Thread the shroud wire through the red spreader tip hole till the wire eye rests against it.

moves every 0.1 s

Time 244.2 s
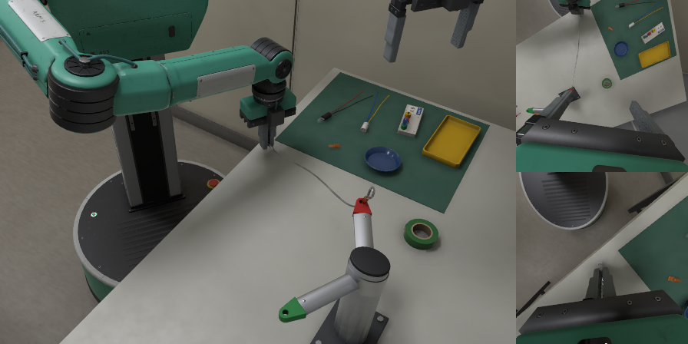C544 R505690468500600499589500545005e432617414 L562601423500600499593501536110e573562514

hold
hold
hold
hold
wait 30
R502501493
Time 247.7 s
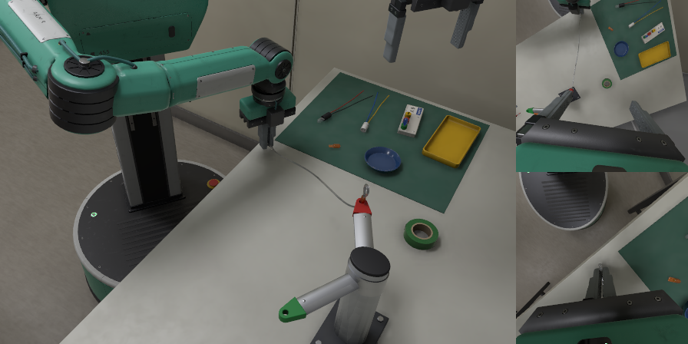C544 R505691468500600500589500545005e432617414 L562601423500600499593500536110e573562514

R506503485
R509504479
R510505477
R508505481
R504505488
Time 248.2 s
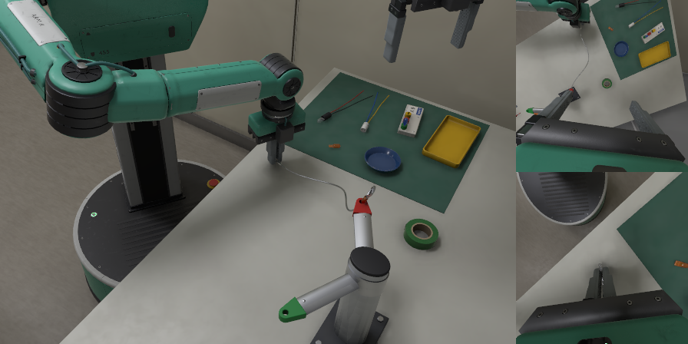C544 R510693459499600500589500545005e431618413 L562601422500600499593500536110e573562514

R501503494
hold
hold
hold
R499499501500500500529
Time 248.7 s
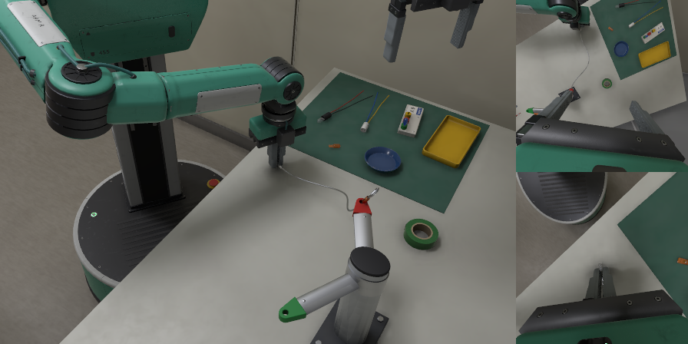C544 R510694457500600500589500545005e431619413 L562601423500600499593500536110e573562514

hold
hold
hold
R499494501
R499486501
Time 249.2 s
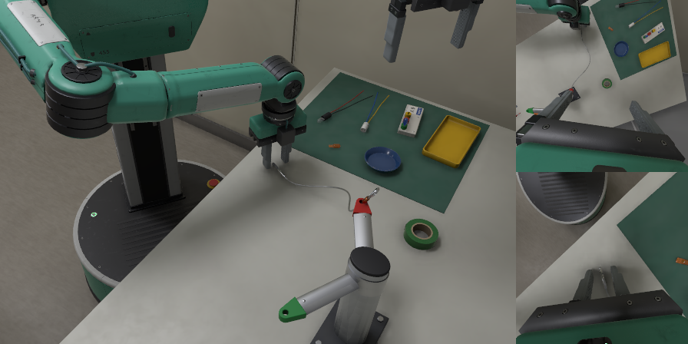C544 R510693457500600500589500545034e431618413 L562601423500600499593501536110e573562514

R496474499
R491463497
R481461493
R469467489
R461473486
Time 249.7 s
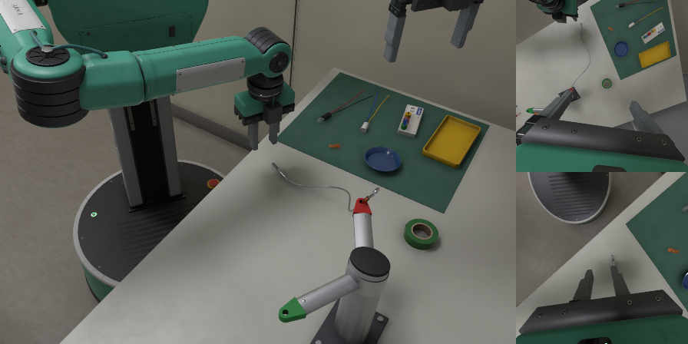C544 R503678454500600500589500545034e424609408 L562601423500600499593501536110e573562514

R459475485
R464479487
R472483491
R483490495
R492495498
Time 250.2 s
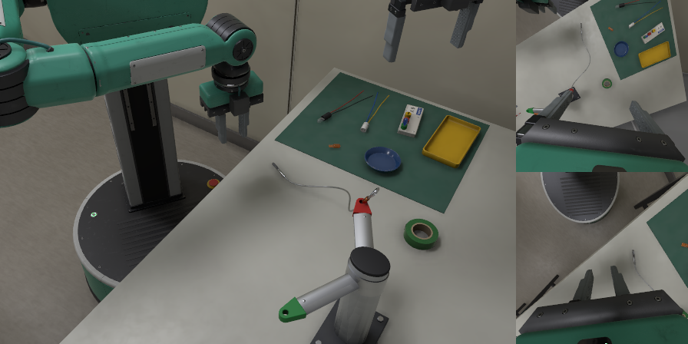C544 R487668448500600500589500545034e409603400 L562601423500600499593500536110e573562514

hold
hold
hold
hold
hold
